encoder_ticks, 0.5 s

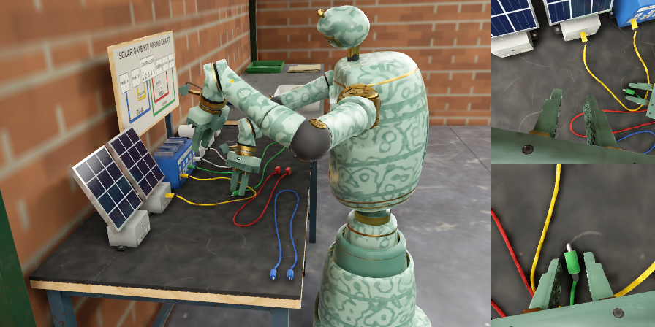R joints 80 -4 -86 84 85 -91 58, 456 157 855, 19 28 -94, 84 -55 1, 29. L joints 97 71 -63 107 128 -109 43, 512 354 1080, 35 -19 -92, -47 -88 0, 28. Torso joints 272. Base. Camera 187 1457 1465, 17 -92 -36, -99 -16 -4
2954,1998,1073,3005,3019,1012,2709,29,3154,2857,1326,3265,3503,808,2537,28,272,0,0,2048

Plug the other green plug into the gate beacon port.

2955,2000,1074,3006,3021,1011,2709,0,3154,2857,1326,3265,3503,808,2537,28,272,0,0,2048
